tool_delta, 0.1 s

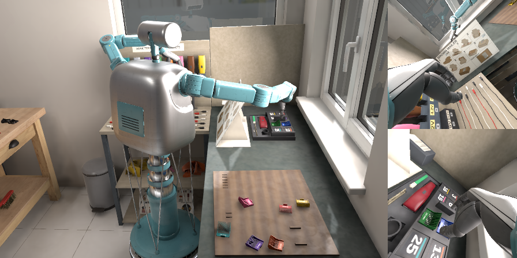R 475 758 1717, 1 100 4, 20 -5 98, 37, tips 15 11 125, 15 83 125, 6 44 74. L -144 525 1883, 0 100 0, -100 0 3, 30, tips 15 -24 125, 21 -69 125, 4 -69 125. Base. Camera 878, -2 44 90, 100 5 0

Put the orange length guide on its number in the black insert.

R487494497500500511501t500500500i500500500m500500500 L500500500500500500501t500501500i500501500m500500500 B500500500
